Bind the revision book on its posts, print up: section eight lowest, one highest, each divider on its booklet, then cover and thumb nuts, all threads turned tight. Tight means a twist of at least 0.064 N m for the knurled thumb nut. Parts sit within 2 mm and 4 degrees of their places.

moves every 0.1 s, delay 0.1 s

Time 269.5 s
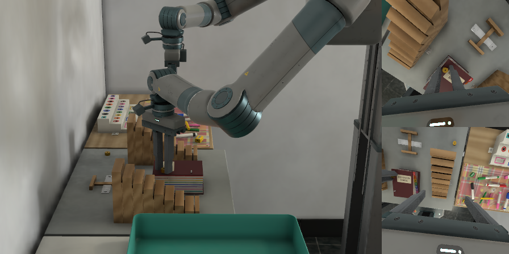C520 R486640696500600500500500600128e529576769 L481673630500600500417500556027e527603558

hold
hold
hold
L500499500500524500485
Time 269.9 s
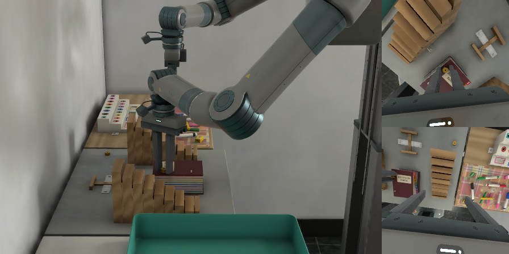C520 R486640696500600500500500600128e529576769 L481673630500600500416500554027e528604558

L500499500500548500500
L500498499500567500500e479475492
L500499499500573500500
L501499499500574500500
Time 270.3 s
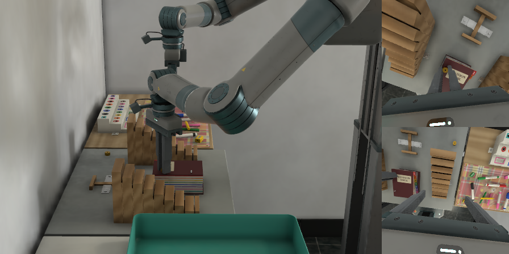C520 R486640696500600500500500600128e529576769 L481674630500600500465500594017e522597556

L501498499500575500500
L501499499500575500500e479473496
L501499499500575500500
L501498499500575500500
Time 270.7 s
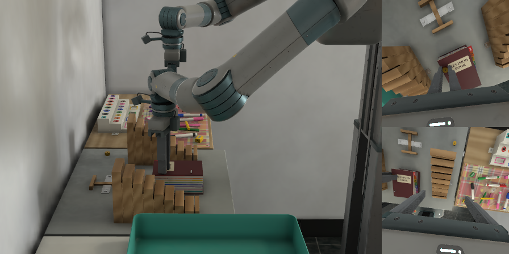C520 R486640696500600500500500600128e529576769 L481674630500600500548500587017e516589554

L501498499500575500500
L501498500500575500500
L501499500500575500500e484476503
L501499500500574500500
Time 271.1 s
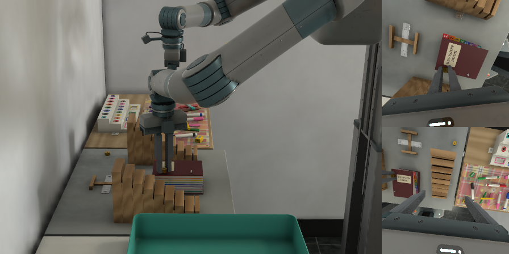C520 R486640696500600500500500600128e529576769 L481674630500600500600500509017e511581554

L501498500500574500500
L501498500500575500500
L501499500500575500500e487478506
L501499499500575500500
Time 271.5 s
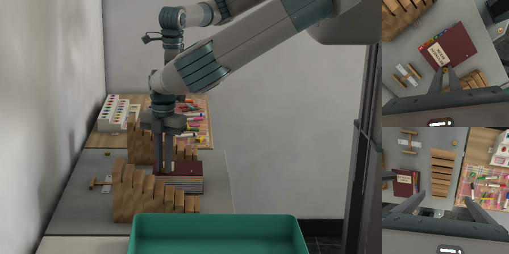C520 R486640696500600500500500600128e529576769 L481674630500600500578500438017e506574555

L501498499500575500500
L501499499500575500500
L501499499500575500500e489480508
L501499499500575500500
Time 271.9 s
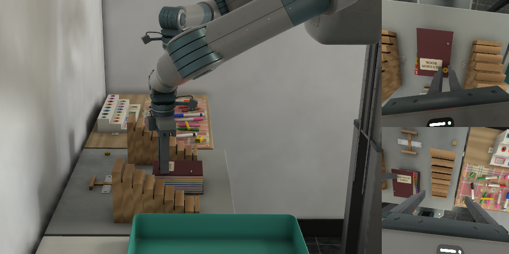C520 R486640696500600500500500600128e529576769 L481674630500600500503500400017e502567557

L501498499500575500500
L501498499500575500500
L501499499500571500500
L501499499500551500500
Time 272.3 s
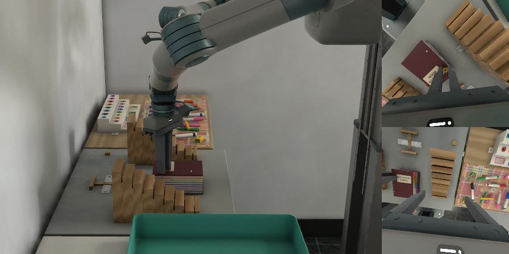C520 R486640696500600500500500600128e529576769 L481674630500600500420500439017e499561560

hold
L501498499500510500500
hold
hold
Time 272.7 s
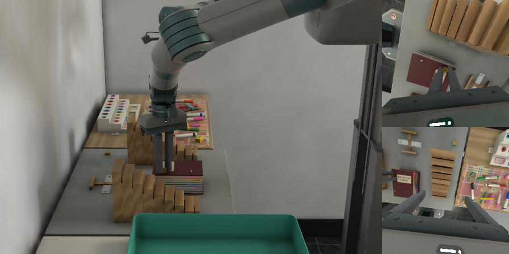C520 R486640696500600500500500600128e529576769 L481674630500600500412500452017e499560560

hold
L501498499500476500510e501503500
L501498499500452500500
L501499499500433500500
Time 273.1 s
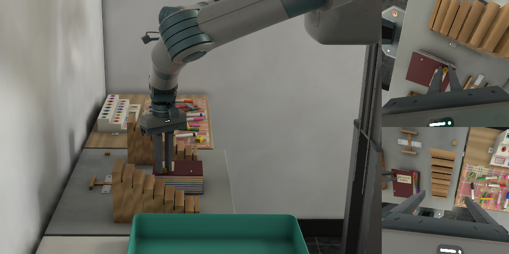C520 R486640696500600500500500600128e529576769 L481673630500600500425500434027e499561560

L502500499500427500500
L501500499500425500500
L501499499500425501500e509518494
L501499499500425500500
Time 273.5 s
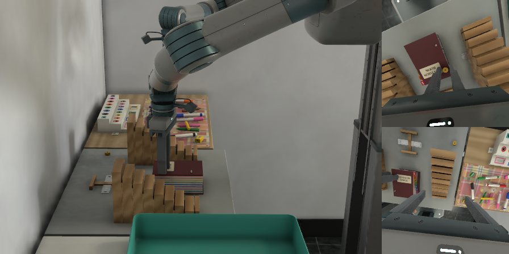C520 R486640696500600500500500600128e529576769 L481673630500600500500500400027e502567557

L501499500500425500500
L501499500500425500500
L501500499500425501500e511520497
L501500499500425501500
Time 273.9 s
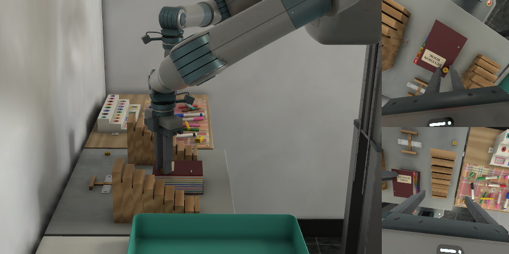C520 R486640696500600500500500600128e529576769 L481673630500600500577500436027e506574555

L501499499500425500500
L501499499500425500500
L501499499500425500500e512521500
L501500499500425500500
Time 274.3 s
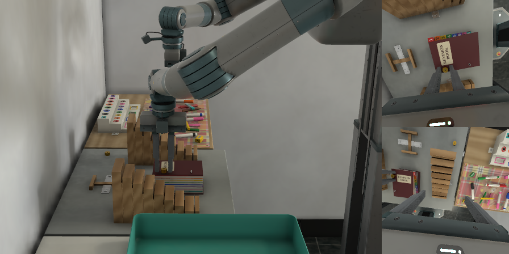C520 R486640696500600500500500600128e529576769 L481673630500600500596500528027e511581554

L501499500500425500500
L501500500500426500500
L501499500500426500500
L501500499500425500500e516523504
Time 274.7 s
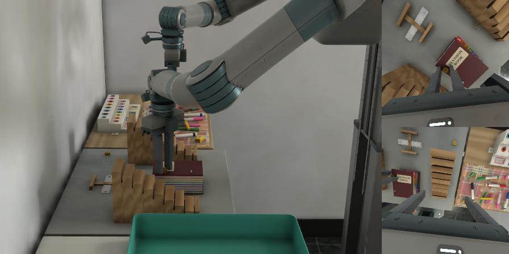C520 R486640696500600500500500600128e529576769 L481673630500600500551500586027e516589554

L501499499500425500500
L501499499500425501500
L501499499500425500500
L501500499499425500500e519524510
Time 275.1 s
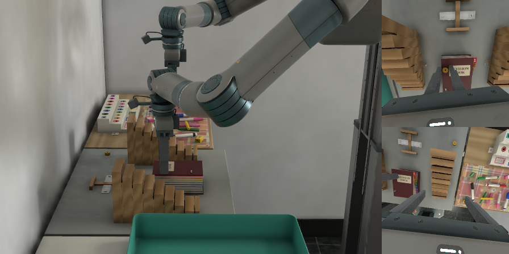C520 R486640696500600500500500600128e529576769 L481673630500600500467500594027e522597555

L501500499499429500500
L501500499499449501500
hold
L501499499500490501500
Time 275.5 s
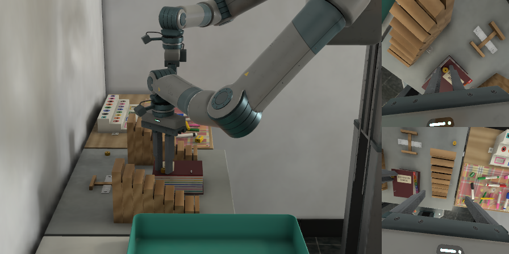C520 R486640696500600500500500600128e529576769 L481674630500600500417500555027e527603558

hold
hold
hold
L501499500500525500485
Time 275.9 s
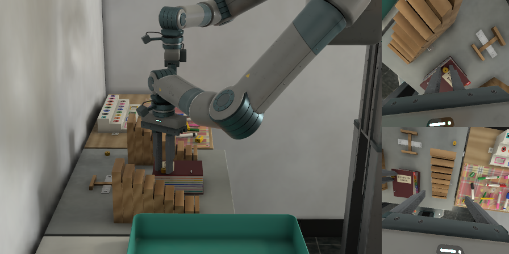C520 R486640696500600500500500600128e529576769 L481674630500600500416500553027e527603558

L501499500500549500500e484481493
L500499499500567500500
L500499499500573500500
L500499499500575500500
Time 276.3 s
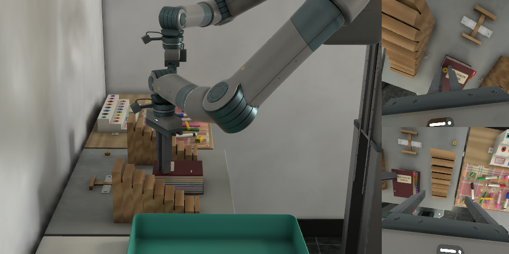C520 R486640696500600500500500600128e529576769 L481674630500600500464500593017e522597556

L500499499500575500500e479474495
L500499499500575500500
L500499499500573500500
L501499499500559500500
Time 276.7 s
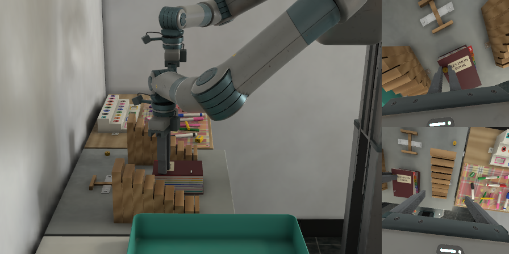C520 R486640696500600500500500600128e529576769 L481674630500600500557500582017e516589554

L501499500500544500500
L501499500500532500500
L501499500500527500500e492489503
L501499500500525500500
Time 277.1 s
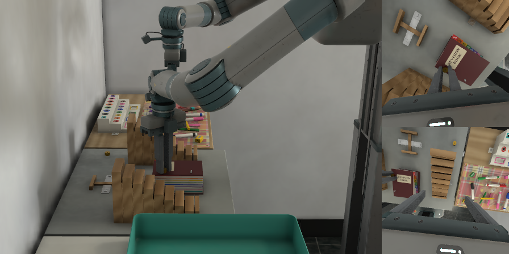C520 R486640696500600500500500600128e529576769 L481674630500600500584500554017e513585553

L501499500500528500500
L501499500500541500500
L501499500500557500500
L501499500500568500500
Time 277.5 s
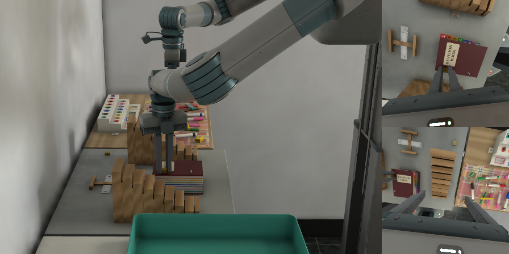C520 R486640696500600500500500600128e529576769 L481674630500600500599500516017e510581554

L501499500500573500500e485477505
L501499500500575500500
L501499500500575500500
L501499500500575500500
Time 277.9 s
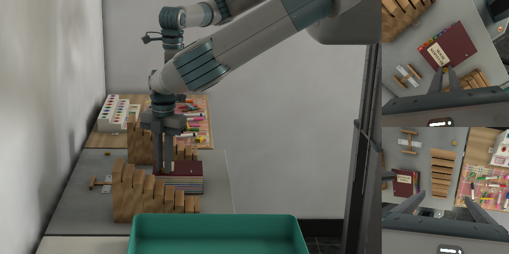C520 R486640696500600500500500600128e529576769 L481674630500600500577500436017e506573555

L501499500500574500500
L501499499500565500500e490482507
L501499499500556500500
L501499499500548500500
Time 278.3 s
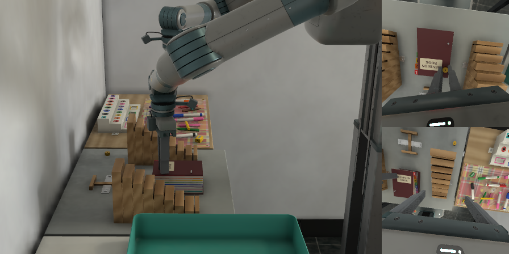C520 R486640696500600500500500600128e529576769 L481674630500600500503500400017e502567557

L501499499500545500500
L501499499500544500500
L501499499500544500500
L501499499500544500500
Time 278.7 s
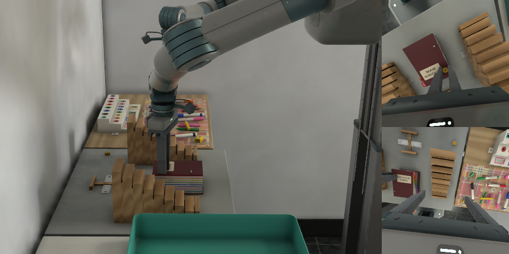C520 R486640696500600500500500600128e529576769 L481674630500600500459500409017e501564559

L501499499500487500500
hold
hold
hold
